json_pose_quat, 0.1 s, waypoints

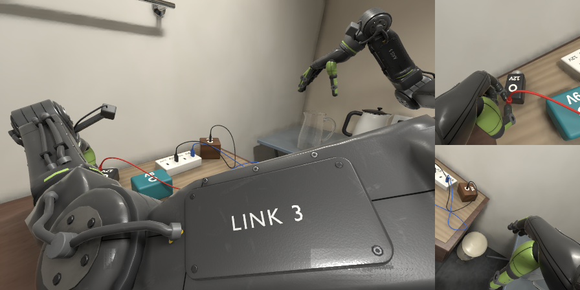R 414 -303 314, 0 0 -100, 100 0 0, 96, tips 15 -12 123, 21 106 124, 4 106 125, -13 107 122, -28 104 102. L 661 352 94, 1 -30 -95, -100 3 -2, 0, tips 18 -36 106, 18 -57 108, 6 -45 63, -10 -43 55, -22 -42 51. Base. Camera 125 431 378, 67 -64 -38, -67 -74 5
{"right": {"position": [0.414, -0.303, 0.314], "rotation": [0.001, -0.707, -0.707, 0.000], "gripper": 0.096, "thumb": [0.015, -0.012, 0.123], "index": [0.021, 0.106, 0.124], "middle": [0.004, 0.106, 0.125], "ring": [-0.013, 0.107, 0.122], "little": [-0.028, 0.104, 0.102]}, "left": {"position": [0.661, 0.352, 0.094], "rotation": [0.104, 0.686, -0.712, 0.112], "gripper": 0.000, "thumb": [0.018, -0.036, 0.106], "index": [0.018, -0.057, 0.108], "middle": [0.006, -0.045, 0.063], "ring": [-0.010, -0.043, 0.055], "little": [-0.022, -0.042, 0.051]}, "base": [0.000, 0.000, 0.000]}

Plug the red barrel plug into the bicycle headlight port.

{"right": {"position": [0.413, -0.303, 0.314]}, "left": {"position": [0.670, 0.349, 0.095], "rotation": [0.122, 0.699, -0.691, 0.139], "thumb": [0.018, -0.045, 0.101], "index": [0.020, -0.046, 0.101], "middle": [0.006, -0.044, 0.063], "ring": [-0.010, -0.044, 0.055], "little": [-0.021, -0.041, 0.051]}, "base": [0.000, 0.001, 0.000]}
